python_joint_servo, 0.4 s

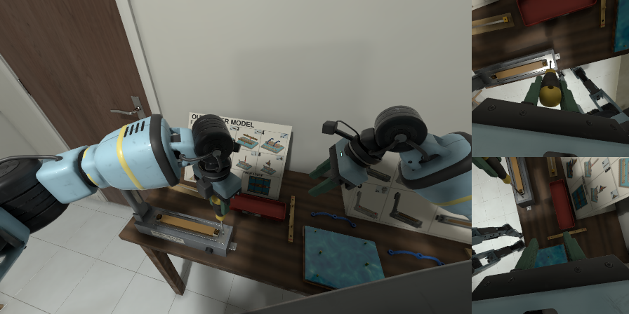R joints 42 59 -18 125 -95 92 -15, 391 -275 270, 22 41 -89, 89 -46 0, 50. L joints 92 10 -83 95 -97 96 31, 398 -26 229, -1 -1 -100, -81 -59 1, 33. Torso joints 509. Base. Head -10 41. Camera 107 -15 642, 74 -14 -66, -18 -98 0
right.servo_j([0.727, 1.035, -0.317, 2.180, -1.662, 1.597, -0.268])
right.gripper.move(0.050)
left.servo_j([1.602, 0.168, -1.453, 1.666, -1.692, 1.668, 0.546])
left.gripper.move(0.033)
torso.move(0.509)
base.move(0.000, 0.000, 0.000)
head.move(-0.182, 0.715)

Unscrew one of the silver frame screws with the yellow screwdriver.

right.servo_j([0.728, 1.036, -0.317, 2.180, -1.661, 1.597, -0.268])
left.servo_j([1.570, 0.159, -1.422, 1.663, -1.718, 1.700, 1.454])
left.gripper.move(0.000)
head.move(-0.183, 0.714)
